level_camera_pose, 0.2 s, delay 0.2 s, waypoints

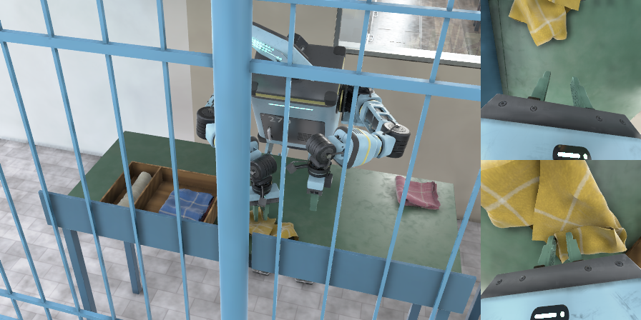R 71 1152 1301, 0 100 0, -98 -1 -21, 21. L 241 1051 1258, -1 100 0, 27 0 96, 40. Base. Camera 1170, 0 58 82, 100 0 0
R518788575500600500402499479021 L560763564499600500527500596040 B500500500

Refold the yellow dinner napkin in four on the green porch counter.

R518788575500600499402500478021 L560763564500600499527502596040
